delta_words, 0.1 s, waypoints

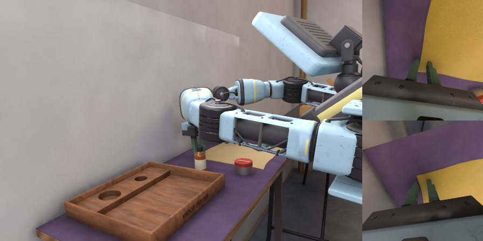R 170 315 1172, 3 100 -3, 82 -4 -57, 22. L 51 314 1003, 4 100 -2, 82 -4 -56, 21. Base. Camera 327, -1 18 98, 100 6 0

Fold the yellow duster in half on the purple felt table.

R left 1 down 5 near 1 cw 1 tipright 1 close 13 L down 5 tipnear 1 cw 1 tipright 1 close 11 B500500500
